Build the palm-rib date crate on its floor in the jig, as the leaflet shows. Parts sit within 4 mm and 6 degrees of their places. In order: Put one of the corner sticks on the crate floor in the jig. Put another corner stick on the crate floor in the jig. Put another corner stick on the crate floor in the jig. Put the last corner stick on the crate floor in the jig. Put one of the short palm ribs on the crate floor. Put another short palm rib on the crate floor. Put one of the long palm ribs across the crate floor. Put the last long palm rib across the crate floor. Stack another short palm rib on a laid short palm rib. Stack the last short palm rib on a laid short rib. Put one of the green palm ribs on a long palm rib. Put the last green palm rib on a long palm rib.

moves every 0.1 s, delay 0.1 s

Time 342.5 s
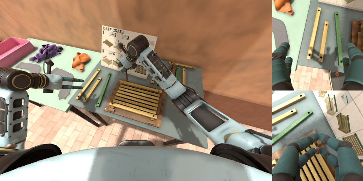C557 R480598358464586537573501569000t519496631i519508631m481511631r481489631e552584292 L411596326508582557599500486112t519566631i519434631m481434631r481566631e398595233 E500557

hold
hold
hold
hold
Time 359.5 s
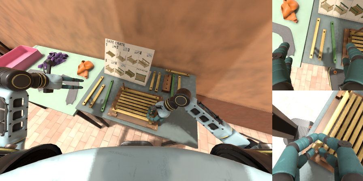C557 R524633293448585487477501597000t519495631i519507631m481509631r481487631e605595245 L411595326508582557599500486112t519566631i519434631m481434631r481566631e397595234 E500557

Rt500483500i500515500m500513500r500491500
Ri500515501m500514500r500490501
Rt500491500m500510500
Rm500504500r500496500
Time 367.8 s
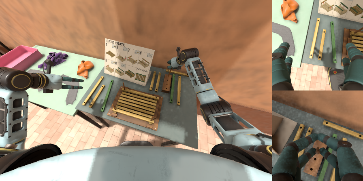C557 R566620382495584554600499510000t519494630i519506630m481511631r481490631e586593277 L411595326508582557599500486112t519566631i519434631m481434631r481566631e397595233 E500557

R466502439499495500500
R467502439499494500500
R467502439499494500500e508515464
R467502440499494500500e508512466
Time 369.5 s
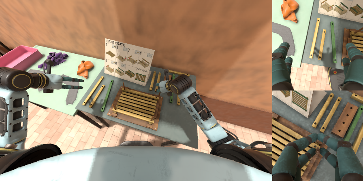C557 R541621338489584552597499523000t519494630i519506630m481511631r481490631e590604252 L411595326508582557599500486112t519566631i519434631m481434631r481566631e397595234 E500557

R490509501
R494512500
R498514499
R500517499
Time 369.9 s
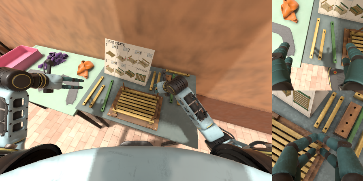C557 R539625338489584552597499523000t519494630i519506630m481511631r481490631e589604252 L411596326508582557599500486112t519566631i519434631m481434631r481566631e397595233 E500557

R501520499
R501522499
R501517499
R500510498
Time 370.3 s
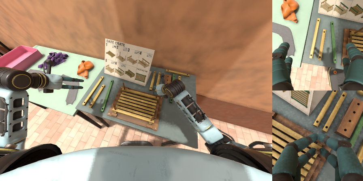C557 R539632339489584552597499523000t519494630i519506630m481511631r481490631e588605250 L411595326508582557599500486112t519566631i519434631m481434631r481566631e397595234 E500557

hold
hold
hold
hold
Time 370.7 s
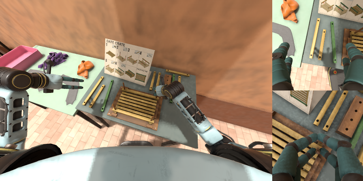C557 R539633338489584552597499523000t519494630i519506630m481511631r481490631e588605249 L411596326508582557599500486112t519566631i519434631m481434631r481566631e397595234 E500557

hold
R501500500
hold
hold
R501500500
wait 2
Rt500503498i500495497m500491496r500509496
Rt500495500i500503499m500499498r500501498
Rt500486501i500513501m500508500r500491500
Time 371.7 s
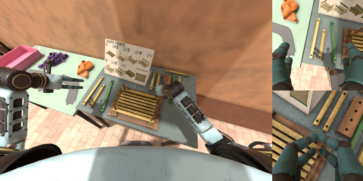C557 R539633339489584552597499523000t519494630i519507630m481511631r481490631e588605249 L411596326508582557599500486112t519566631i519434631m481434631r481566631e397595234 E500557

Rt500484501i500516501m500511500r500488500
Ri500513501m500511500r500488500
Rm500506500r500493500
Rr500497500
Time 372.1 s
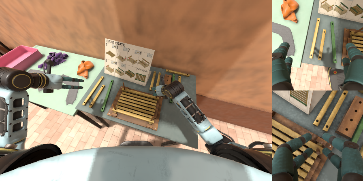C557 R539633339489584552597499523026t519478631i519521631m481521631r481479631e588605249 L411595326508582557599500486112t519566631i519434631m481434631r481566631e397595234 E500557

hold
R501494499
R501484499
R501479499e503497508
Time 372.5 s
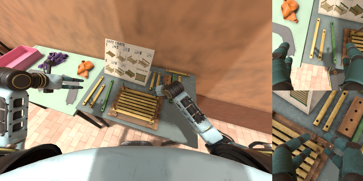C557 R539632339489584552597499523029t519477631i519522631m481522631r481477631e588605250 L411595326508582557599500486112t519566631i519434631m481434631r481566631e397595234 E500557

hold
hold
hold
hold
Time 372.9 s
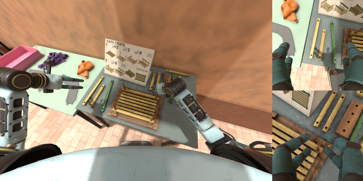C557 R539627339489584552597499523029t519477631i519522631m481522631r481477631e589604251 L411596326508582557599500486112t519566631i519434631m481434631r481566631e397595234 E500557

hold
R506488497 L503512503500501500500t500488500i500512500m500512500r500488500
R514478494 L506526509500503500500
R532477488501501500500 L510542515500504500500t500489500i500511500m500511500r500489500
R549485482501502500500 L512552519500505500500t500489499i500510499m500510499r500490499
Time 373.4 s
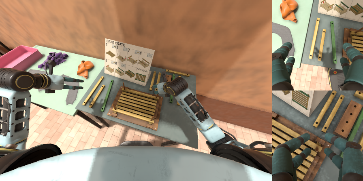C557 R541623338488584553597499523029t519477631i519522631m481522631r481477631e592603251 L412600328509582556599500484095t519555631i519444632m481444632r481556632e399596233 E500557

R561493477502503501500 L514558520501505500500t500489500i500511500m500511500r500489500
R567496474 L515560521501506500500t500489500i500511500m500511500r500489500
R568497473502503500500 L515561521501506500500t500488500i500512500m500512500r500488500
R568497474501503500500 L514561522501506500500t500488500i500511500m500511500r500489500
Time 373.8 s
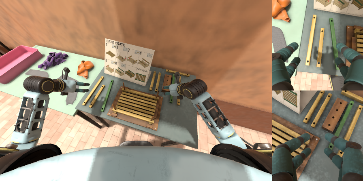C557 R560621331489583554598500520029t519477631i519522631m481522631r481477631e603597235 L416619335513582555598500478071t519543631i519455631m481455631r481544631e403599233 E500557

R567497475501503500500e522472448 L513561522501506500500t500488500i500511500m500511500r500489500
R565497476501503500500e513475451 L512559521501505501500t500495500i500512500m500512500r500488500
R557497478e506480458 L511551518501505501500t500495500i500505500m500505500r500495500
R546498482501502499500e500487468 L509540513t500496500i500505500m500505500r500495500
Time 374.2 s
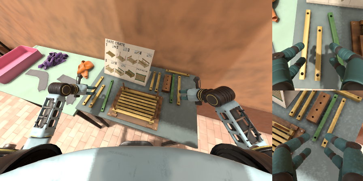C557 R581620323489582556598501518029t519477631i519522631m481522631r481477631e609589219 L420638343516582555596500472046t519531631i519468631m481468631r481532631e407602237 E500557

R530499488501502499500e499493480 L506524508500502500500t500496499i500505499m500505499r500495499
L503512503500501500500t500488497i500520495m500520495r500480495
Lt500495499i500507499m500507499r500493499
Lt500502501i500498501m500498501r500502501
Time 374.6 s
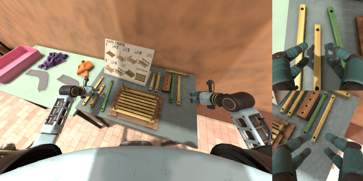C557 R591619320491582557599500516029t519477631i519522631m481522631r481477631e608587214 L422646346517582554595500469027t519522630i519479630m481479630r481521630e409603240 E500557

hold
R500499498
Lt500502500r500503500
hold
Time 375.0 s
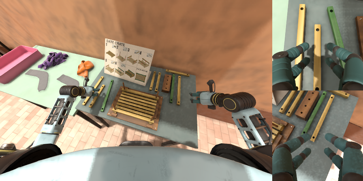C557 R591619320491582557599500516029t519477631i519522631m481522631r481477631e608587214 L422646346517582554595500469036t519526631i519474631m481474631r481526631e409603239 E500557

L500507501
L501520504
L502531505
L502534505
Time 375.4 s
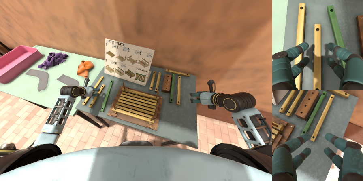C557 R591619320491582557599500516029t519477631i519522631m481522631r481477631e609587214 L422650347517582554595500469037t519527631i519474631m481474631r481527631e410604241 E500557

L501528503t500488500i500513500m500513500r500488500
L500518501
Lt500488500i500512500m500512500r500488500
Lt500497499i500506498m500506498r500494499
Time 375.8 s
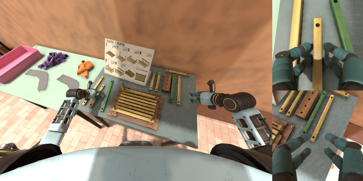C557 R591619320491582557599500516029t519477631i519522631m481522631r481477631e608587214 L423659348517582554595500469018t519517631i519483632m481483632r481518631e412605242 E500557

Lt500492496i500515493m500517492r500484493
Lt500485492i500525485m500528484r500472485
L500500499t500482490i500528482m500534479r500466480
Li500520486m500534478r500466479
